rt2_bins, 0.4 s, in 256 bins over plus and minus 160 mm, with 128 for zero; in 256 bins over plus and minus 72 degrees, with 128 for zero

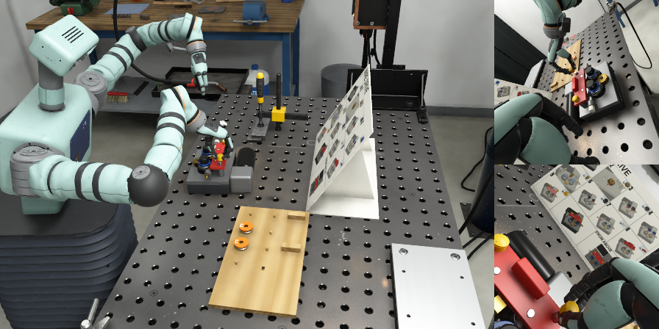R 533 -38 120, 0 0 -100, 100 0 0, 9, tips 12 29 104, 18 51 106, 3 51 105. L 468 247 193, 0 0 -100, -36 93 0, 18, tips 12 -18 104, 13 -61 106, 5 -36 62. Camera 640 -1134 814, -2 83 -55, 100 -1 -5

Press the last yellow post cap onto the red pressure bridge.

0 127 127 125 132 128 128 255 128 128 128 128 128 128 128 128 128 128 128 128 128 128 128 200 128 128 128 128 128 128 128 128 128
